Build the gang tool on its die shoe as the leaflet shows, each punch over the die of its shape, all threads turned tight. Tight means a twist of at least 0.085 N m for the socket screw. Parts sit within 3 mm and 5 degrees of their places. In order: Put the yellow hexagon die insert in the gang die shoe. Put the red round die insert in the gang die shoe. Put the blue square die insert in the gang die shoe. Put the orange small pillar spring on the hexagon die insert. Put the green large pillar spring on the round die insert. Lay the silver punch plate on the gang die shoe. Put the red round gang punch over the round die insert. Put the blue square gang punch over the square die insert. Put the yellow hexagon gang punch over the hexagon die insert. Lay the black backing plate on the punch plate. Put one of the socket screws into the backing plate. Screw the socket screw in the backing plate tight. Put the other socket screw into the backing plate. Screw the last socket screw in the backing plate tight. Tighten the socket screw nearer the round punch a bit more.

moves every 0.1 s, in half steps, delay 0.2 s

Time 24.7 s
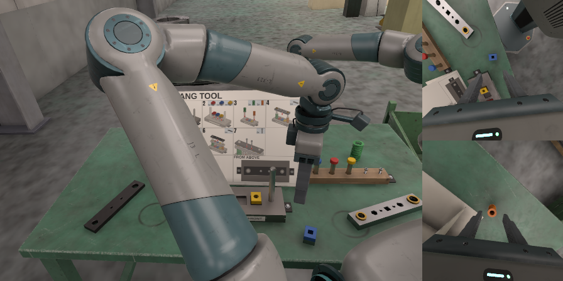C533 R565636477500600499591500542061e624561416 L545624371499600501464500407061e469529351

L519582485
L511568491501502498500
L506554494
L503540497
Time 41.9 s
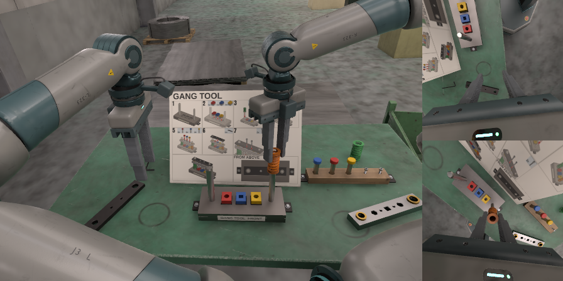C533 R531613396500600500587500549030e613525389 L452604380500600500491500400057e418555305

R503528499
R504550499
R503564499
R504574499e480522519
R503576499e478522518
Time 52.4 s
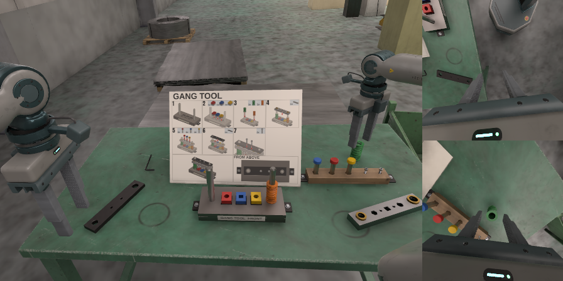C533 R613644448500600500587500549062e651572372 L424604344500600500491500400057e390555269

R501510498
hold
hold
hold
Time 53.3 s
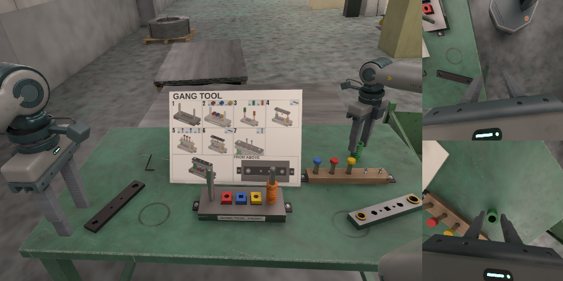C533 R613648448500600500587500549033e652574372 L424604344500600500491500400057e390555269

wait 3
R501480498
R501460498
R501430498
R499406496
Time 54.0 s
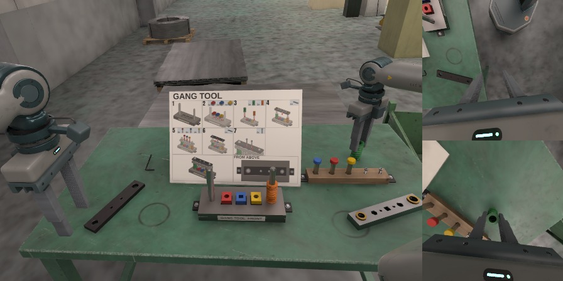C533 R613645448500600500587500549033e651573372 L424604344500600500491500400057e390555269

R497384495
R492372493
R478368489e458442495
R464372482
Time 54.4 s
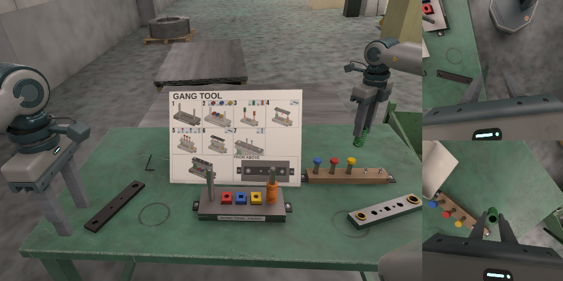C533 R612628448500600500587501549033e649566371 L424604344500600500491500400057e390555269

R443384476
R424398468
R404420459
R391440453
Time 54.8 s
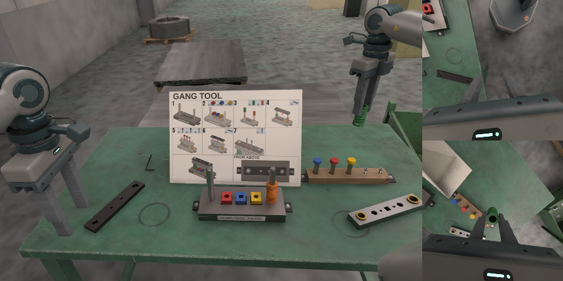C533 R604607445500600500587500549033e641556370 L424604344500600500491500400057e390555269

R383462451e448466500
R380478447e447470502
R376488446e444474503
R376496446e439480506
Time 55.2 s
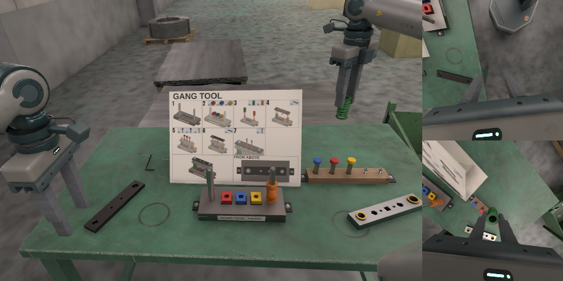C533 R584599437500600500587500549033e633549369 L424604344500600500491500400057e390555269

R376498448
R376498448
R376496448
R376496446
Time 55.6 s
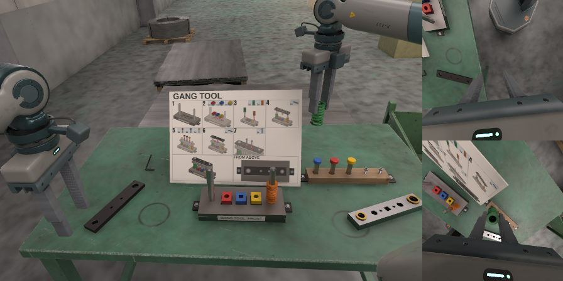C533 R562599429500600500587500549033e623546370 L424604344500600500491500400057e390555269

R376496446
R376498446e410486501
R376498448
R378496449
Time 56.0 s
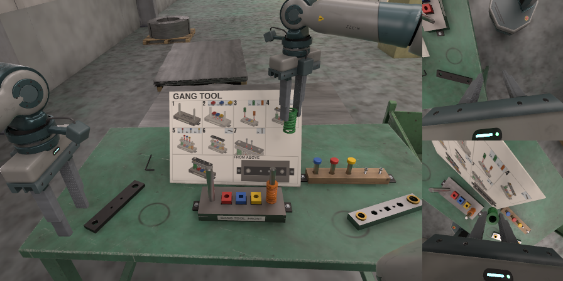C533 R540599420500600500587500549033e609543371 L424604344500600500491500400057e390555269

R378496449
R378498449
R380500449
R383502451
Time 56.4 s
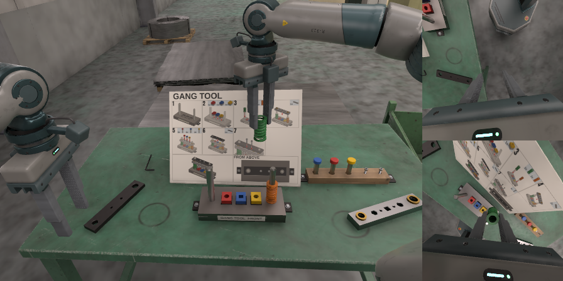C533 R519599412501600499587500549033e592542370 L424604344500600500491500400057e390555269

R393506454e401504481
R403510457e408508479
R417514463
R432518470502502501500
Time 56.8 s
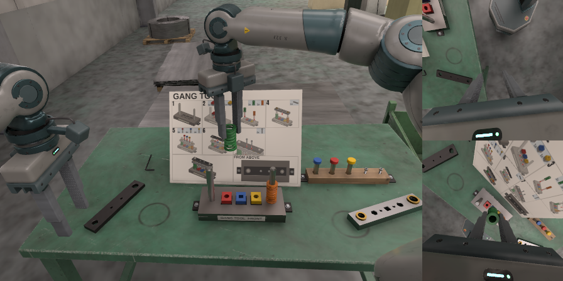C533 R499600404500600499587500549033e575542367 L424604344500600500491500400057e390555269

R452524479
R471528485
R486528491
R495522494
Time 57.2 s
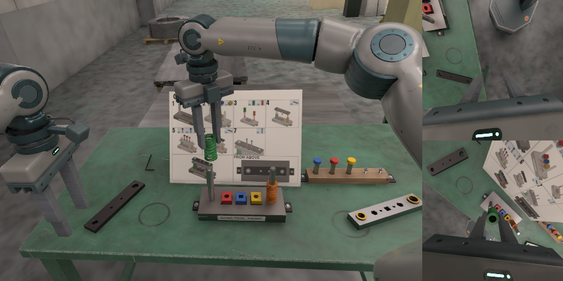C533 R489604400501600500587499548033e567544365 L424604344500600500491500400057e390555269

R501516496
R503510497
hold
hold
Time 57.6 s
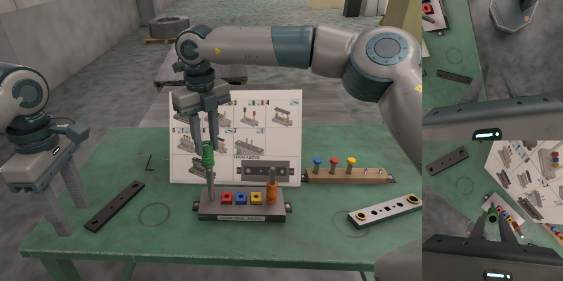C533 R488608400500600500587500549033e566545366 L424604344500600500491500400057e390555269

hold
R503498499
hold
R504500499
R504504499
R504508499
R503508499
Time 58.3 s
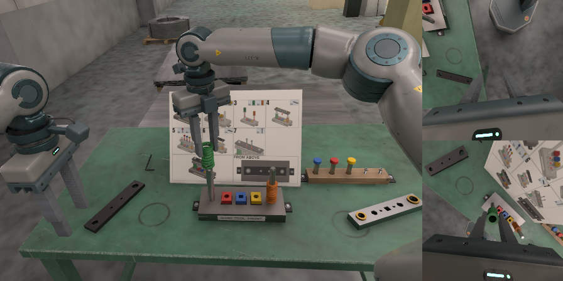C533 R488608400500600500587500549033e567546367 L424604344500600500491500400057e390555269

R503508499
R503508497
R503510497
R503510499
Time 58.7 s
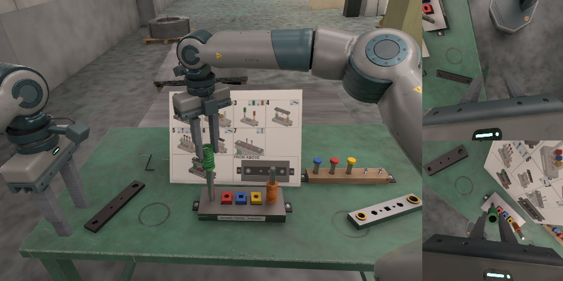C533 R488610400500600500587500549033e567546367 L424604344500600500491500400057e390555269

R503510499
R503508499
hold
R504502499
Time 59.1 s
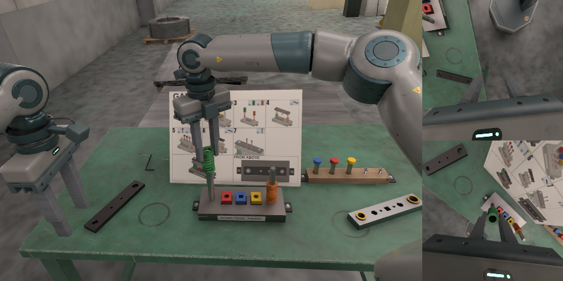C533 R488612400500600500587500549033e567547368 L424604344500600500491500400057e390555269

hold
hold
R503496497
hold
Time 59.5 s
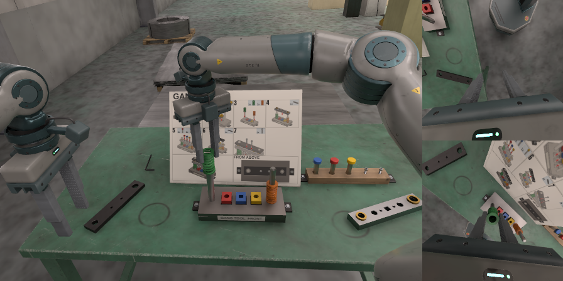C533 R488613400500600500587500549033e567547368 L424604344500600500491500400057e390555269

hold
hold
R504498499
hold
hold
R505496497
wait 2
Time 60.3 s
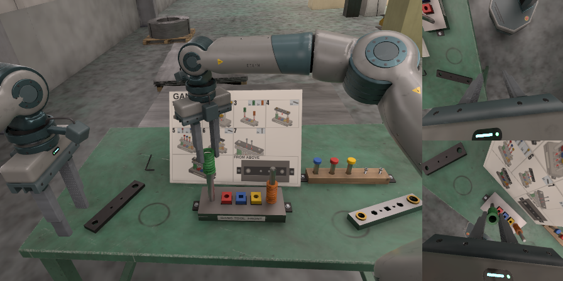C533 R488613400500600500587500549033e568547368 L424604344500600500491500400057e390555269

hold
R504512499
R504528499
R504550499
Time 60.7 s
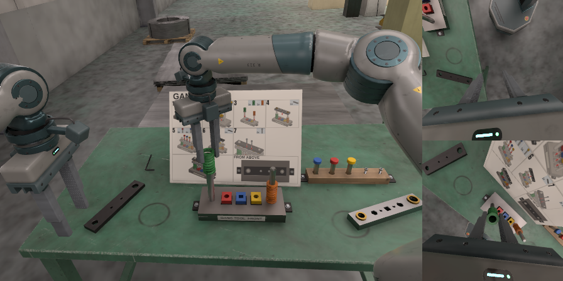C533 R488613400500600500587500549033e568547368 L424604344500600500491500400057e390555269

R504564499
R505574497
R505578497
R505572497
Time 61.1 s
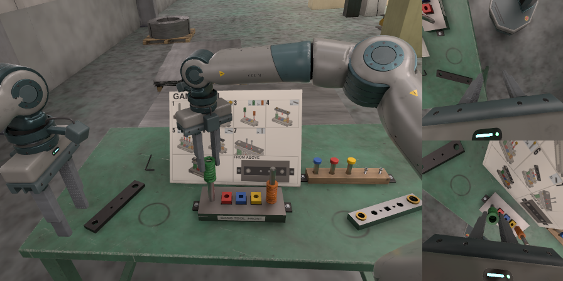C533 R488623400500600500587500549033e569551371 L424604344500600500491500400057e390555269

R505566497
R504554499
R504544499
R505530497
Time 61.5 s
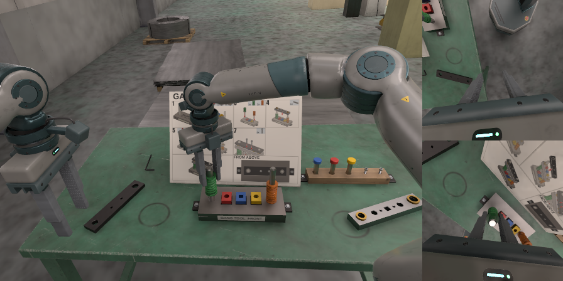C533 R488635400500600500587500549033e569556374 L424604344500600500491500400057e390555269

R505520497
R504512499
hold
hold
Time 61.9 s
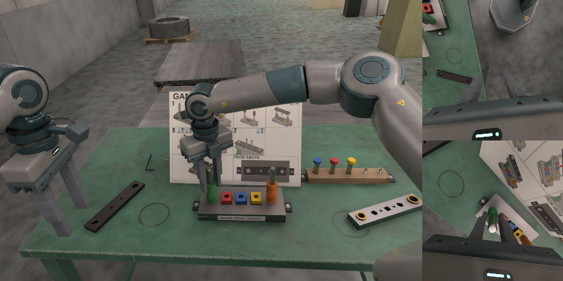C533 R488640400500600500587500549033e569558375 L424604344500600500491500400057e390555269

hold
R504500499500500500513
hold
hold
hold
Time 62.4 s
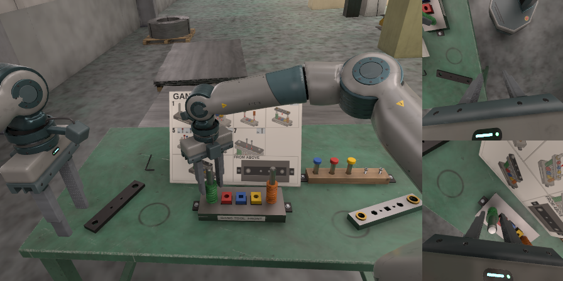C533 R489640400500600500587500549046e569558375 L424604344500600500491500400057e390555269

R501488496e493494496
R501472496e494488492
R503446499e495480488
R503420499e495472482
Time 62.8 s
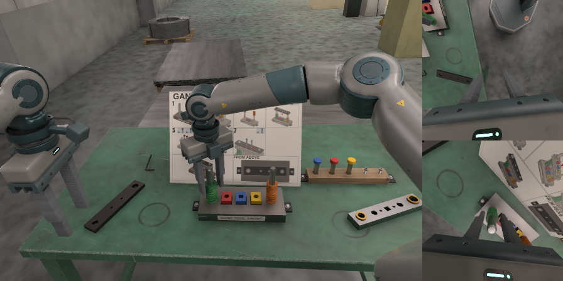C533 R488639400500600500587500549046e569557374 L424604344500600500491500400057e390555269

R503394499
R503378497
R510368495500502500500
R525370495500508500500
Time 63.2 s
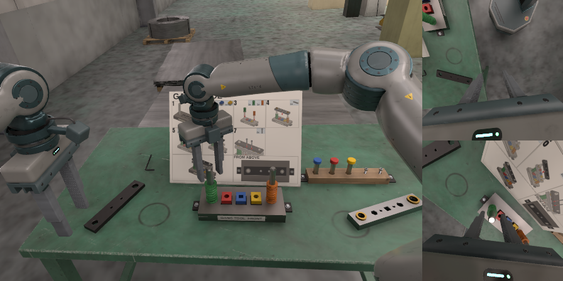C533 R488623400500600500587500549046e569550370 L424604344500600500491500400057e390555269

R553392492500522500500
R590430489500538500500
R617474487500548500503e607452494
R631510485498554499500
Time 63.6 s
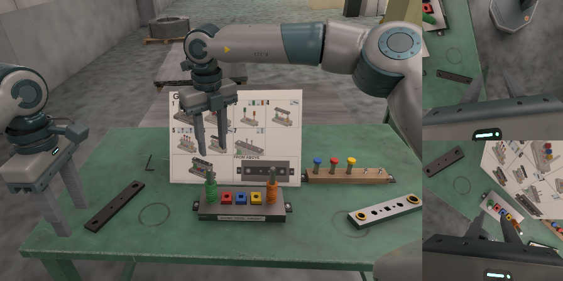C533 R495604399500600501592500539046e575541366 L424604344500600500491500400057e390555269

R631530483498554499500
R629540482498556499500
R629542484500556500500
R631542483500556500500
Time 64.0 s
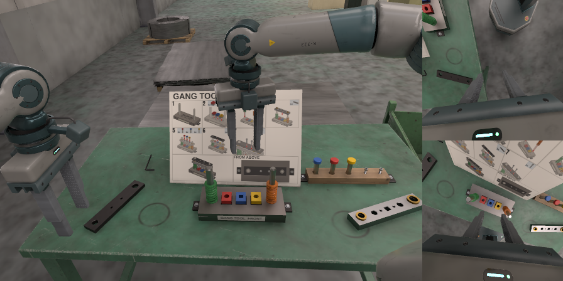C533 R518608396500600500600500507049e597535365 L424604344500600500491500400057e390555269

R631542483498554499503e612488479
R631540483498554499500
R631542483498554499500e610510483
R629542482498556499500e619530489
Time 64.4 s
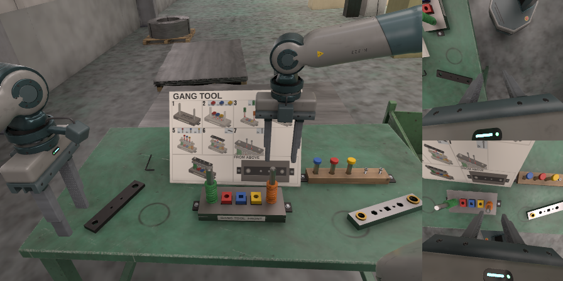C533 R540615394500600500597500474052e618533361 L424604344500600500491500400057e390555269

R631542483498556499500e624546493
R631542485500556500500e626560494
R631542485501554498503e628574492
R631542483501554498500e624578485
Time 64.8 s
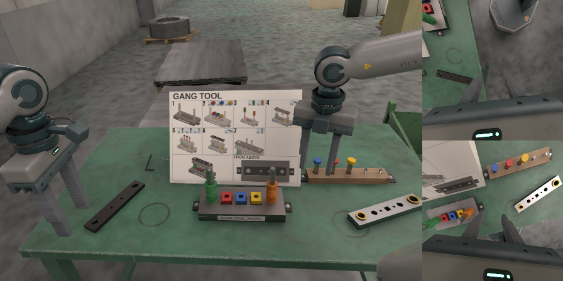C533 R562623391499600500583501444052e640539359 L424604344500600500491500400057e390555269

R629542484499554497500e620582477
R627542484498554499500e615582467
R621542484498552499500e608584463
R612540485501548498500e596584463
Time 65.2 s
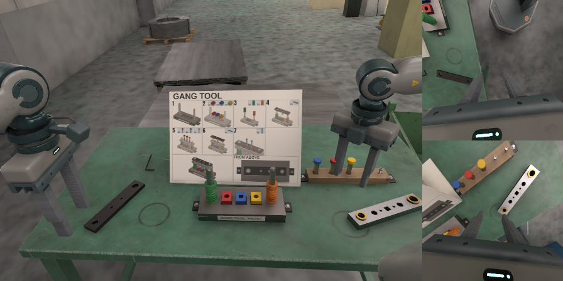C533 R584630388499600500560500420055e662553354 L424604344500600500491500400057e390555269

R597540487501542498503e578576466
R581542488499534497500e562564469
R561542492499526497500e545552477
R544542493501518498500e531550487
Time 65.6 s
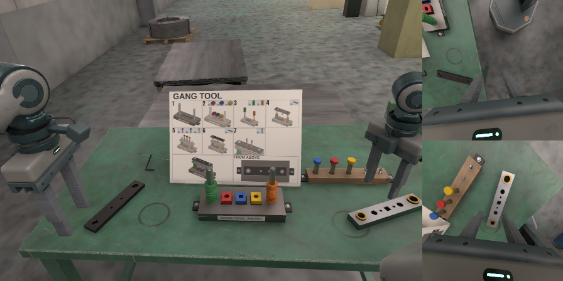C533 R601638386499600500537500407058e678567347 L424604344500600500491500400057e390555269

R527536494501512498500e520542496
R516528497
R507518498
hold
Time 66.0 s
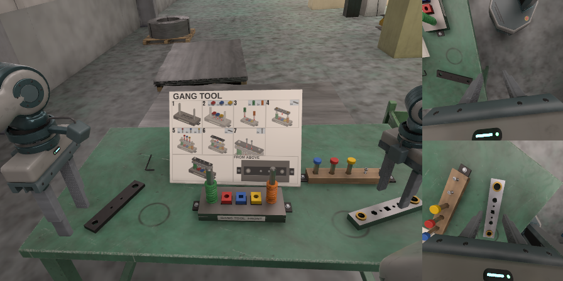C533 R608644385500600500529500404058e683574345 L424604344500600500491500400057e390555269

hold
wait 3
R498498499
R496498499
hold
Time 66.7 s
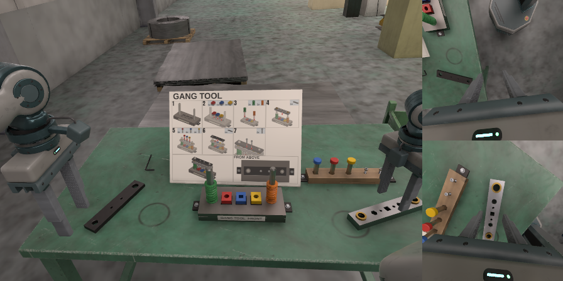C533 R608646385500600500529500404058e683575345 L424604344500600500491500400057e390555269

hold
hold
hold
R501512498
R501524498
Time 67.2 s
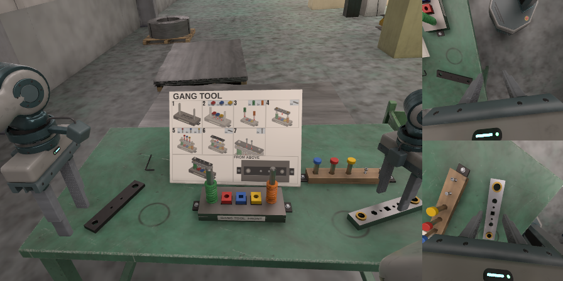C533 R607646385500600500529500404058e682575345 L424604344500600500491500400057e390555269

R501538498
R501542498
R501542498
R501536498
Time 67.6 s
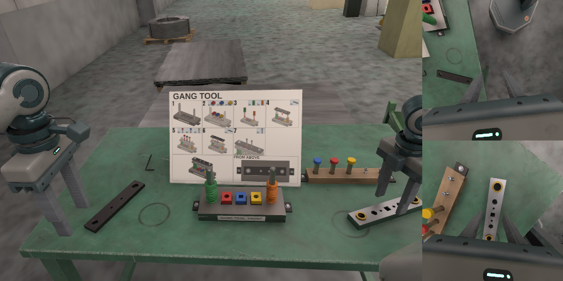C533 R607651385500600500529500404058e682577346 L424604344500600500491500400057e390555269

R501526496
R501518498
hold
hold
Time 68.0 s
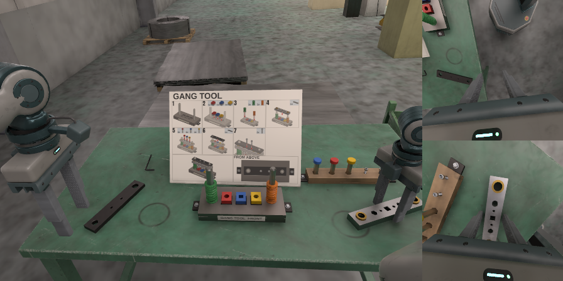C533 R607657385500600500529500404058e683579347 L424604344500600500491500400057e390555269

hold
R499498497500500500460
R499498497500500500460
R501498498500500500460
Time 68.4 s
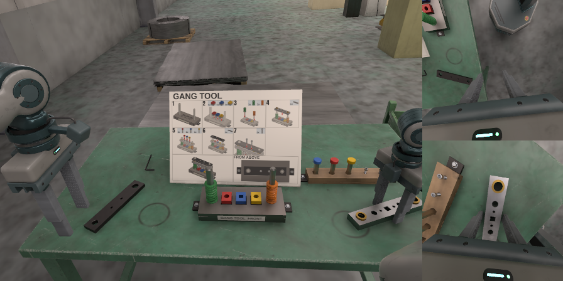C533 R607657385500600500529500404049e683579347 L424604344500600500491500400057e390555269

R501498498500500500490
R501498498500500500490
R501498498500500500490
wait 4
R501482498
R501462498
R498428499e498472493
R494398498e495456490
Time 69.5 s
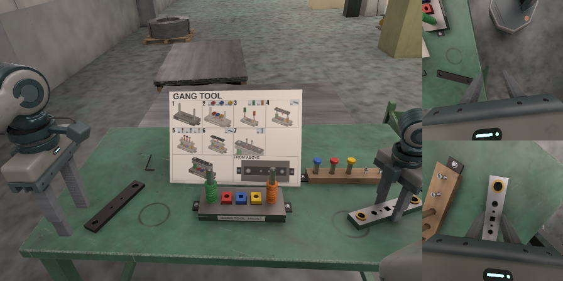C533 R607657385500600500529500404044e683579347 L424604344500600500491500400057e390555269

R488368498502494501500e485446493
R477358499502484501500e477440501
R459360504500468500500e460432515
R441372507500454500500e446428525
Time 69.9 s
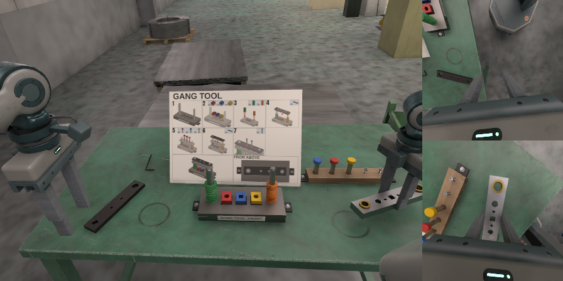C533 R607641385500600500530500405044e681572345 L425604344500600500491500400057e390555269

R418390508500436500500e427428538
R398406510502422501500e413432548
R386430510502412501500e405444556
R379450512502406501500e399456560
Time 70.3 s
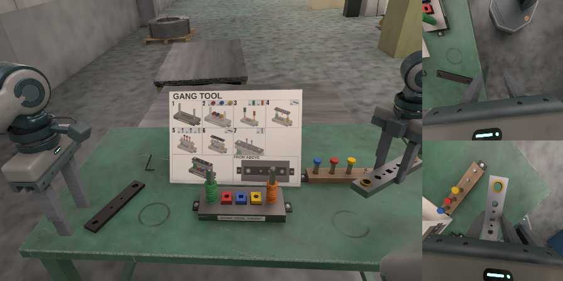C533 R596621387500600499557499418044e670560351 L425604344500600500491500400057e390555269

R377468511500404500500e394470563
R376478513499402502500e392480562
R377484511499402502500e391490560
R377488511501402503500e390496555
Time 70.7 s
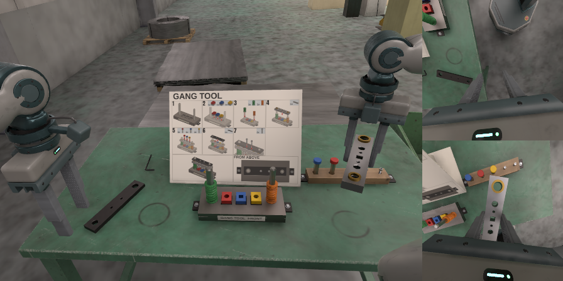C533 R576614389501600500593499462044e652554362 L424604344500600500491500400057e390555269

R377488511501402503500e387500552
R377488511502404501500e384504549
R379488512502404501500e381510546
R379488512502404501500e380514540
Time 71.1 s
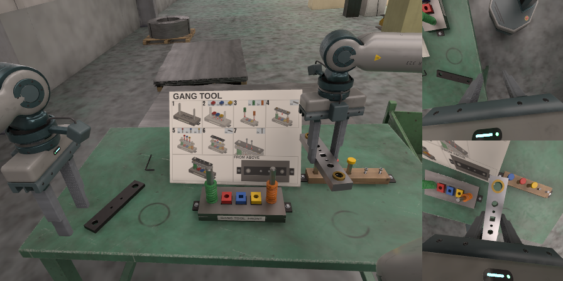C533 R554613392500600500598500521044e633553371 L424604344500600500491500400057e390555269

R381488513499404502500e380516533
R384488514499406502500e382518528
R394490510499414502500e388520521
R405494510502422501500e398520516
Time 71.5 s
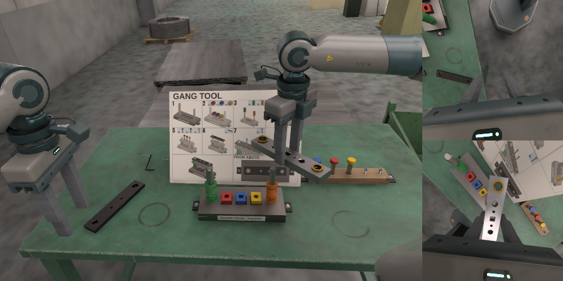C533 R533613395500600500569500572044e613556378 L424604344500600500491500400057e390555269

R417496509502432501500e411518510
R431498507502442501500e422518507
R446500506502454501500e438516503
R461506504501466503500e457516503
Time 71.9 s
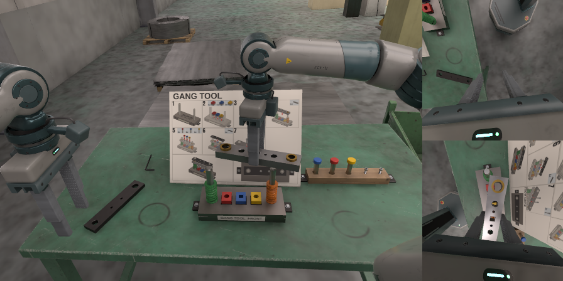C533 R516613397500600500529500596044e597559380 L424604344500600500491500400057e390555269

R479508502e473514504
R494508500500492500500e486512504
R503506499e493508502
R504502499e493506502
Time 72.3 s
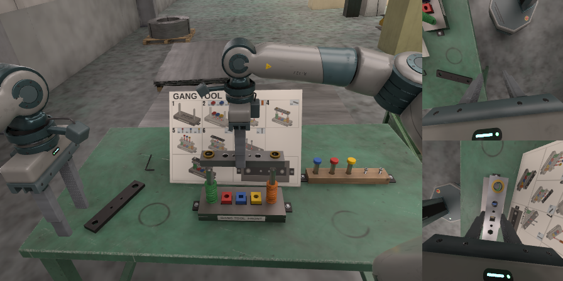C533 R509616398500600500510500599044e592562381 L424604344500600500491500400057e390555269

Re496504501
R503492497
R503490497
hold
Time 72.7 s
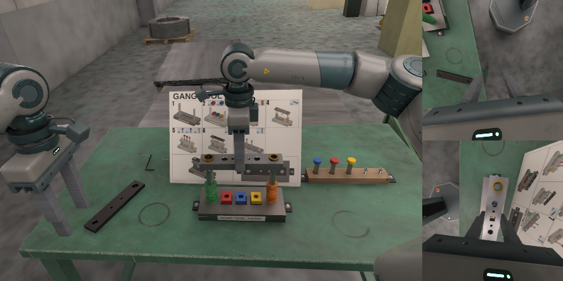C533 R509618398500600500510500600044e592563382 L424604344500600500491500400057e390555269

hold
hold
hold
R506488495
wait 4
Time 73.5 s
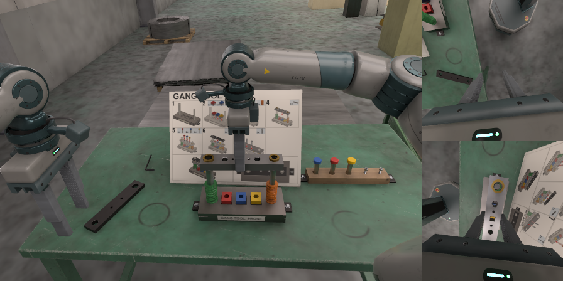C533 R509618398500600500510500600044e592563382 L424604344500600500491500400057e390555269

R503492499
R501496498
R501500498500498500500
R501504496
R503504497
R503504497
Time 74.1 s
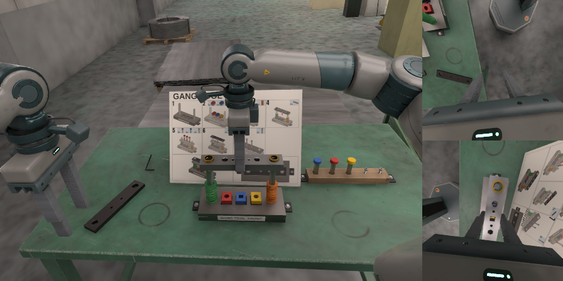C533 R509619398500600500509500600044e592564382 L424604344500600500491500400057e390555269

R503502497
R503504497
R505504497
R505506497
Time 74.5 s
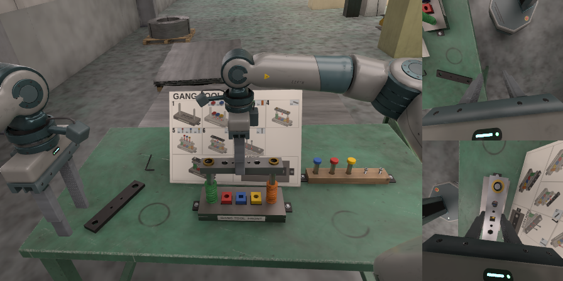C533 R509621398500600500509500600044e592565382 L424604344500600500491500400057e390555269

R505504497
R505502497
R503504497
R503504497
